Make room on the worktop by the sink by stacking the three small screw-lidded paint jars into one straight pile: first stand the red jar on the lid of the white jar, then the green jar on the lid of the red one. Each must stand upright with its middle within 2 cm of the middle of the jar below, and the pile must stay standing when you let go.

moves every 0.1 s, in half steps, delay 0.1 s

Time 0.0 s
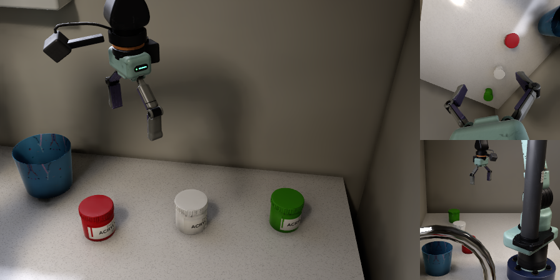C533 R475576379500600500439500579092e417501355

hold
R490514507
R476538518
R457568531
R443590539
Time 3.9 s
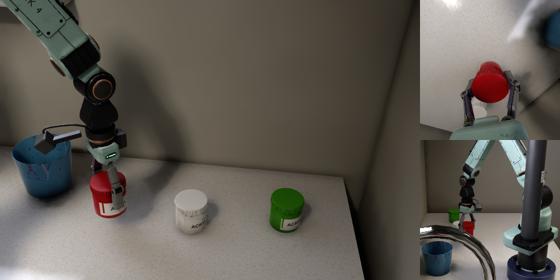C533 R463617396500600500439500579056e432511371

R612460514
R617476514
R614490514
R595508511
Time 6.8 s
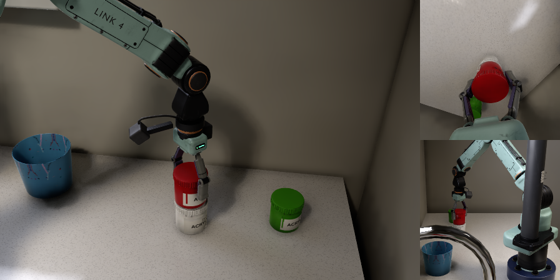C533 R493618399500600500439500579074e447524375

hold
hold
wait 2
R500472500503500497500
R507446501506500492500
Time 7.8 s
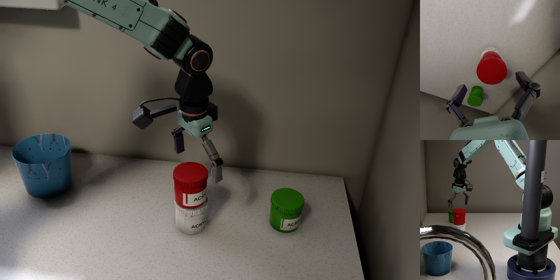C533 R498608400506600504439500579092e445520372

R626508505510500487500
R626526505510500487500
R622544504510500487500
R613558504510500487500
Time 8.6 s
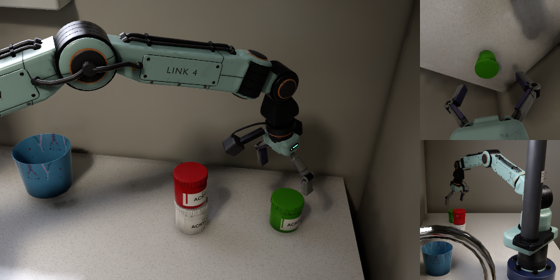C533 R535617401520597515439500579092e464550370

hold
hold
R500502500
hold
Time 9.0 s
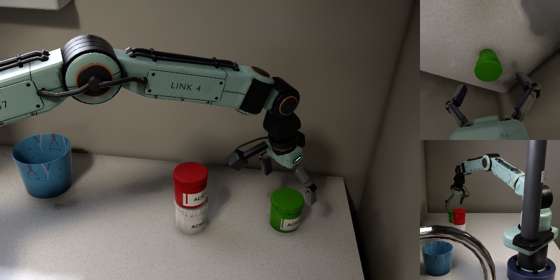C533 R537621401522596517439500579092e465553370

hold
R504532501
R507560504
R506570503
R503556503
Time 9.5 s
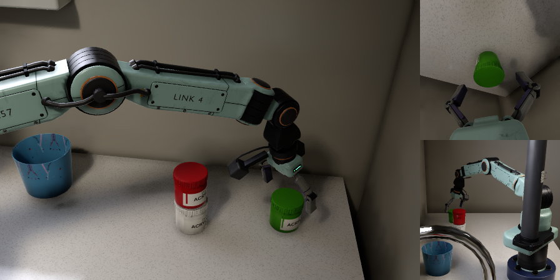C533 R537629402522596517439500579092e466560370

R501532501
R500516500
hold
R500500500500500500460
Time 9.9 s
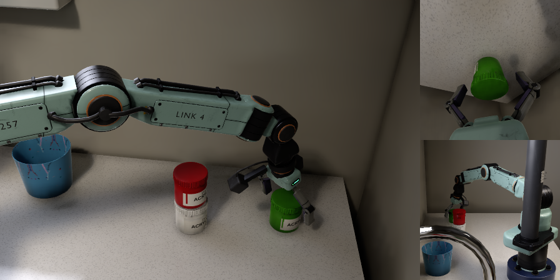C533 R538633402522596517439500579092e467563371

R500500500500500500460
R500500500500500500460
R500500500500500500460
R500500500500500500471
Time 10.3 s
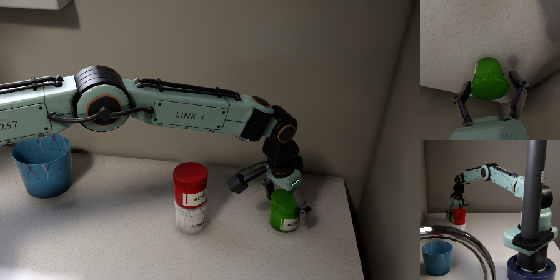C533 R538633402522596517439500579057e467563371

hold
hold
hold
R497474500
R494444500
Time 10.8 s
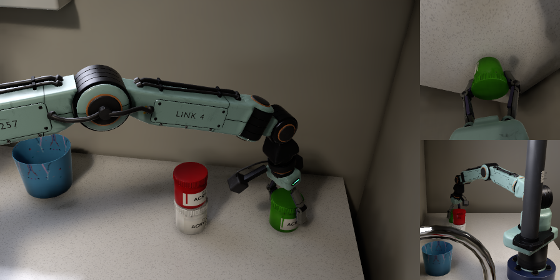C533 R538633402522596517439500579056e467563371

R486408500
R473390498
R455386497
R438390497
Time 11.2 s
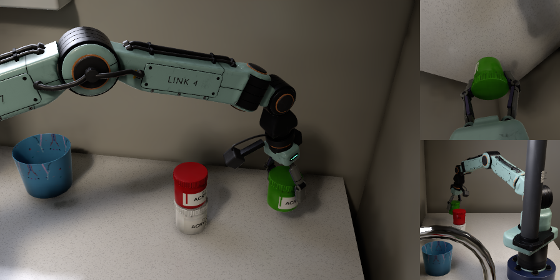C533 R534618402522596517439500579056e464551370

R422402495
R408414495
R397430495
R387444493
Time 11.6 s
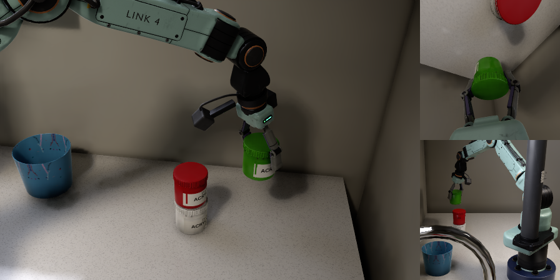C533 R519600401522596517439500579056e450524368

R381464493
R381480493
R400502495
R426516496
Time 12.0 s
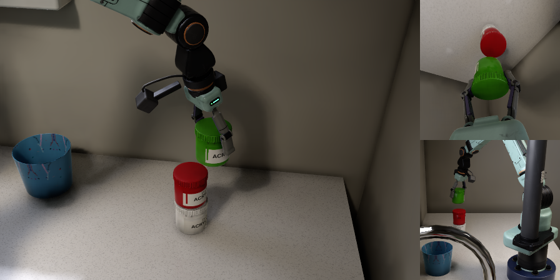C533 R501595400522596517439500579056e439513366

R459518498
R482510498
hold
hold
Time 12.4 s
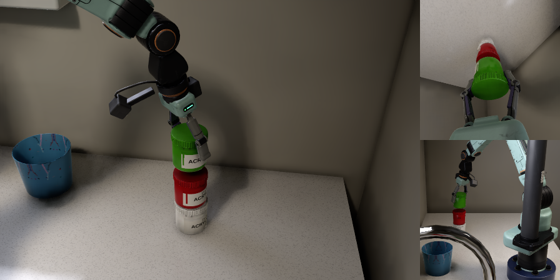C533 R493598400522596517439500579056e434510365

R500500500
R500502500
R500514500
R500526500
R500528500
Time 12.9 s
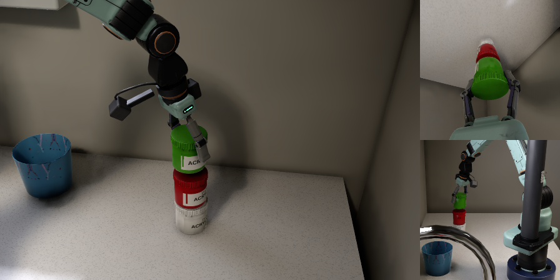C533 R493600400522596517439500579056e435511366

R501522501
hold
hold
hold
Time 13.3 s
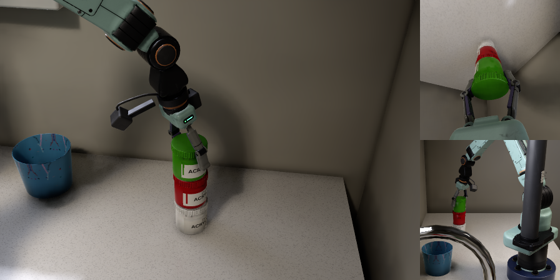C533 R494603400522596517439500579056e436512367

R500502500500500500536
hold
hold
hold
hold
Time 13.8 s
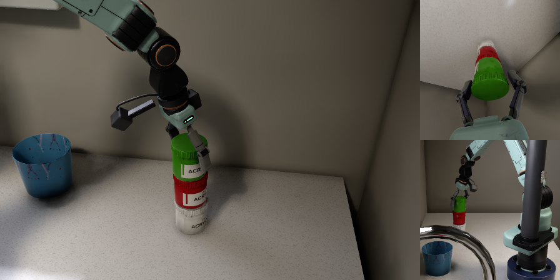C533 R494603400522596517439500579078e436512367

hold
R499494499
R492462494
R482426487
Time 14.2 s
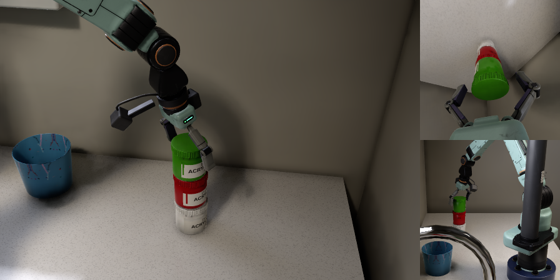C533 R493602400522596517439500579092e436512367

R476392481
R473384479
R480414486
hold
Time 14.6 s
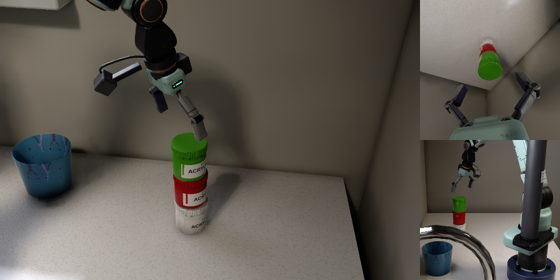C533 R489583396522596517439500579092e424504360

R497488497
hold
R500500500
hold
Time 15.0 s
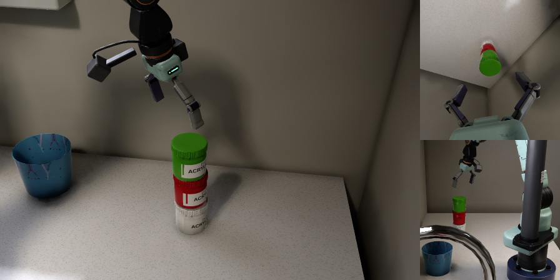C533 R489582396522596517439500579092e424503360

hold
hold
hold
hold
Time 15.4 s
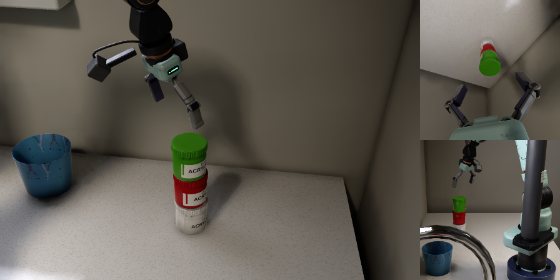C533 R489582396522596517439500579092e424504360

hold
hold
hold
hold
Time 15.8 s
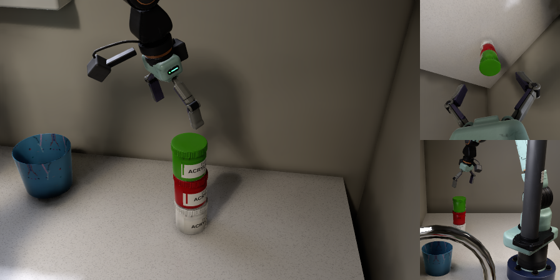C533 R489582396522596517439500579092e424504360

done
